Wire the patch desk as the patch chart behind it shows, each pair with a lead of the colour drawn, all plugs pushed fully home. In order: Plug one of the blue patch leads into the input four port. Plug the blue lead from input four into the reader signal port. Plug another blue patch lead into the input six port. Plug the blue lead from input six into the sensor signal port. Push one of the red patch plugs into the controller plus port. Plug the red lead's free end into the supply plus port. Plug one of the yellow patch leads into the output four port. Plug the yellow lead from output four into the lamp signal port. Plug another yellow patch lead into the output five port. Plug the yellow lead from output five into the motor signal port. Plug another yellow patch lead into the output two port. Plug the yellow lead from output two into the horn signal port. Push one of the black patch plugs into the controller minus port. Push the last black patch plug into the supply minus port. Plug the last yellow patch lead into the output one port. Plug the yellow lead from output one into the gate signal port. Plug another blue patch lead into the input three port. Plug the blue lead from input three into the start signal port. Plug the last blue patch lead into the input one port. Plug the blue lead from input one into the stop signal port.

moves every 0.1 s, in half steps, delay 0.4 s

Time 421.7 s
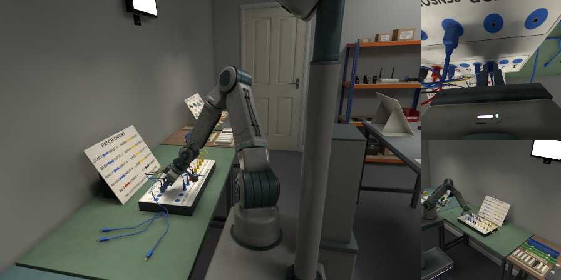C519 R440646505441580513478500402011e522527481

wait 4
R500500500500500500515
R500500500500500500510
hold
hold
R500498500
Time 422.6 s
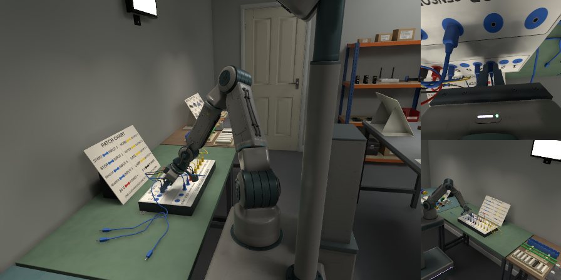C519 R440646505441580513478500403016e521527481

R503492499
R507482499499500497500
R510470498
R513460498
R515454497
R511450497504500502506
